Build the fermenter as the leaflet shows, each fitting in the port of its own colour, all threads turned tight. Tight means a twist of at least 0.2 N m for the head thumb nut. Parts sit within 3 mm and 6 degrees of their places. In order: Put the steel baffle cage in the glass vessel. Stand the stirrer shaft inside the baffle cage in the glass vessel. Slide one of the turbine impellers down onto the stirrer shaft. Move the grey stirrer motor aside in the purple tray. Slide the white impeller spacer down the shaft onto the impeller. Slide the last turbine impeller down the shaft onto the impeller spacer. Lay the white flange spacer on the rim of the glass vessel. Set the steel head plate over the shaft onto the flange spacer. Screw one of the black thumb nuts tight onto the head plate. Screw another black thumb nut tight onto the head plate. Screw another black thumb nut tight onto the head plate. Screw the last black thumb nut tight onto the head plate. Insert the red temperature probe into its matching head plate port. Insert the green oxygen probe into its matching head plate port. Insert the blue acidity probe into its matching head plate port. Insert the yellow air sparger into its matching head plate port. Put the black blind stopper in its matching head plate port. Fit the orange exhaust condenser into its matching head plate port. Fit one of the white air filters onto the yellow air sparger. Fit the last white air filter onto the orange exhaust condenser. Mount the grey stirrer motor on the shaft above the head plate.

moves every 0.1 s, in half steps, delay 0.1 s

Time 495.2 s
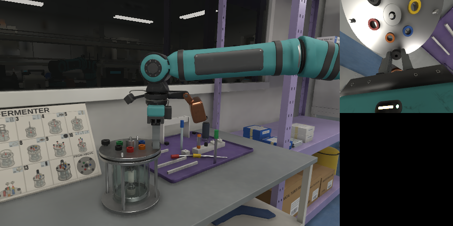C511 R492559417500600500497500600024

R504498500500438500500
R504496500500400500500
R504496500500370500500
R502496500500358500500
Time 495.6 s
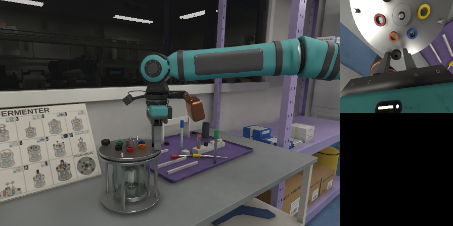C511 R492559417500600500470500595034

R502496500500352500500
R502496500500352502500
R504496500500352502500
R504498500500352502500
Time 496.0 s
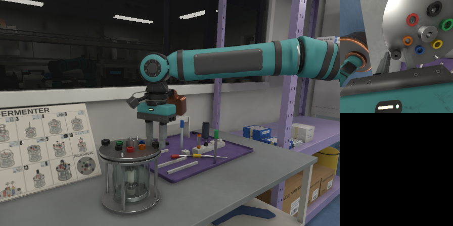C511 R492559417500600500410501544034

R504498500502352502500
R502498500502352502500
R502496498500352502500
R504496500500350500500
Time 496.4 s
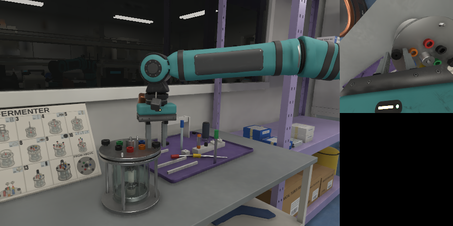C511 R492559417500600500407500463034

R504496500500350500500
R504496500500352500500
R502496500500352500500
R502498500500352500500
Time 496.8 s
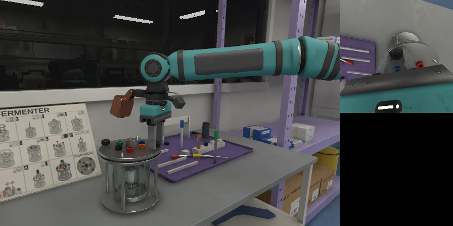C511 R492559417500600500466500406034

R502498500500352500500
R502498500500352500500
R504496500500352500500
R504496500500352500500
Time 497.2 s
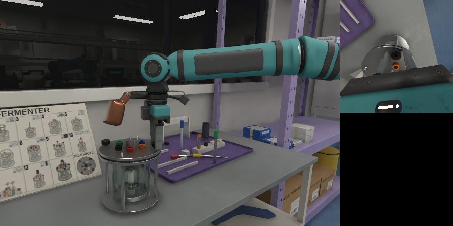C511 R492559417500600501547501412034

R504496500500352500500
R502498500500352500500
R502498500500352498500
R502498500500358498500
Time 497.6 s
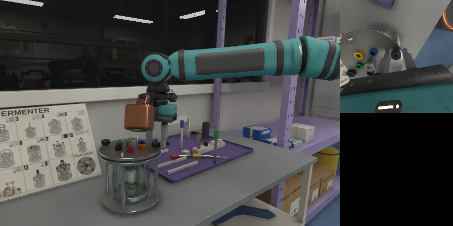C511 R493559417499600501597501476034

R502496500500390498500
R502496500500430500466
R502496500500472500500
R502498500500508500500
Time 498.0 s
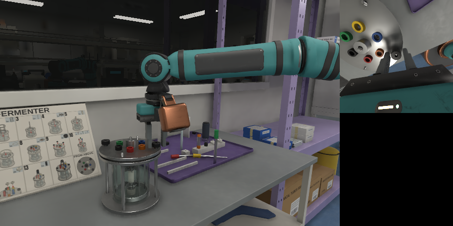C511 R492559417500600500591500541034

R504498500500554500500
R504498500500596500500
R504496500500624500500
R504496500500638500500
